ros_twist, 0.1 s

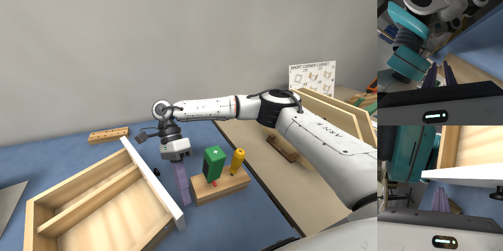R 287 -61 87, -73 -3 -68, 65 29 -71, 0. L 132 261 71, 4 -90 -43, 69 33 -64, 22. Base. Camera 151 -26 471, 73 -23 -64, -30 -95 0

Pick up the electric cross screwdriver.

right_twist: {linear: {x: 0.000, y: 0.000, z: 0.000}, angular: {x: 0.00, y: 0.00, z: 0.00}}
right_gripper: {position: 0.000}
left_twist: {linear: {x: -0.016, y: 0.060, z: 0.012}, angular: {x: 0.00, y: 0.00, z: 0.00}}
left_gripper: {position: 0.022}
cmd_vel: {linear: {x: 0.000, y: 0.000}, angular: {z: 0.00}}
